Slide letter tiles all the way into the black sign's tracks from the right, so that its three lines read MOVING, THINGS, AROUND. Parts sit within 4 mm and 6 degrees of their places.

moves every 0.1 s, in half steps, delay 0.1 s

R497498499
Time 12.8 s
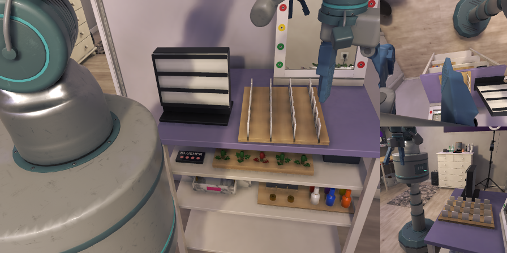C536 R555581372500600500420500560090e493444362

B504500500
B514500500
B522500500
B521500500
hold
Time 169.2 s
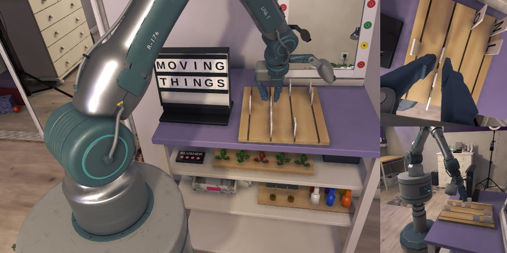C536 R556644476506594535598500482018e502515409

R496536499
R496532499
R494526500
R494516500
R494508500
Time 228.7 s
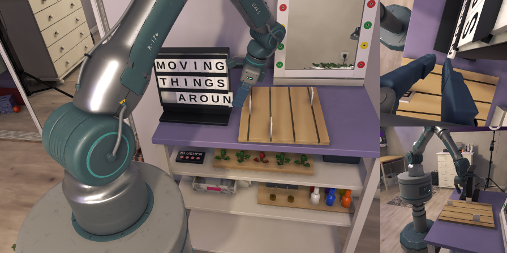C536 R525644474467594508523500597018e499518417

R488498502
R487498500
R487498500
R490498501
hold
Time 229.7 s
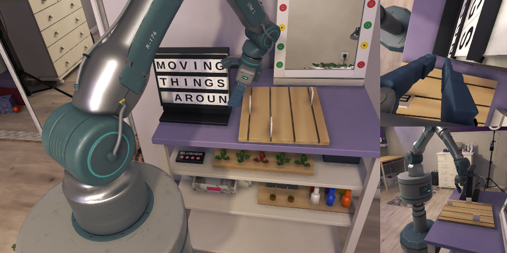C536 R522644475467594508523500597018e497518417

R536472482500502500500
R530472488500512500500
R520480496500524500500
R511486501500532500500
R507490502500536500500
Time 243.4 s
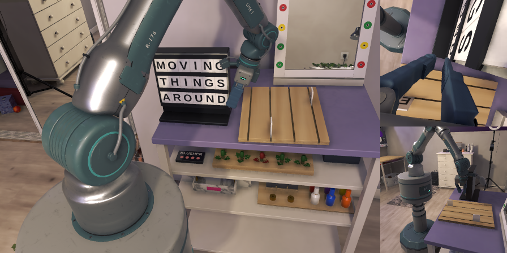C536 R520644476466594508524500597018e496518417

R497498499
hold
hold
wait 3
R504494494
R515490489
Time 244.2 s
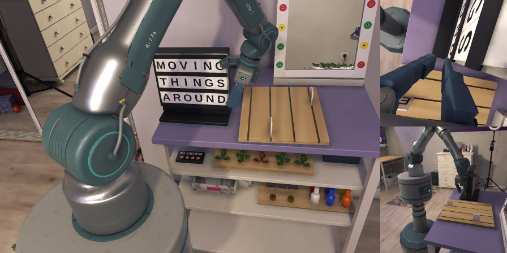C536 R520644476466594508524500597018e496518417

R526482477
R532470462
R521454449
R505442444
R490434442
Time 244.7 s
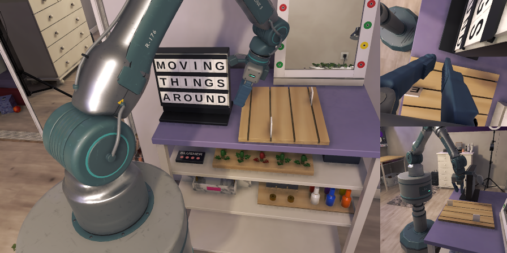C536 R526638468466594508524500597018e498514412

R483432442498500501540
R481436447498500501540
R481446456500498500540
R486462469500498500540
R489476480498500501540
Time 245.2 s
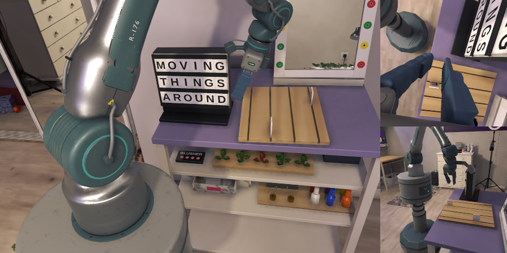C536 R523622455467594509524500597034e490501399

R495488491498500501533
R497494497
hold
hold
hold
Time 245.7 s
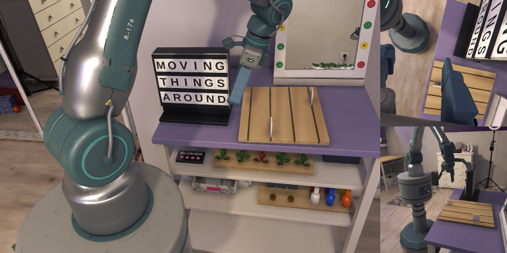C536 R522619452466594508524500597090e488499396

hold
hold
hold
hold
hold
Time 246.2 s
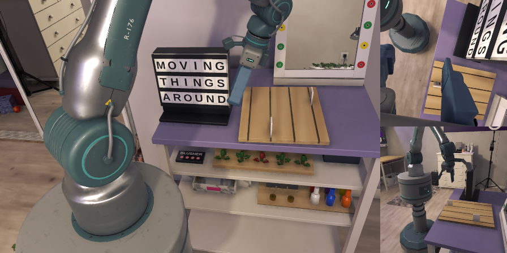C536 R522619452466594508524500597090e488499396

hold
hold
hold
hold
hold
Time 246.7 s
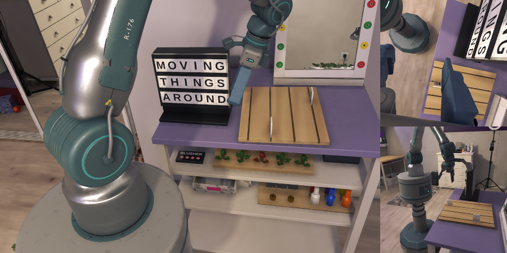C536 R522619452466594508524500597090e488499396

done
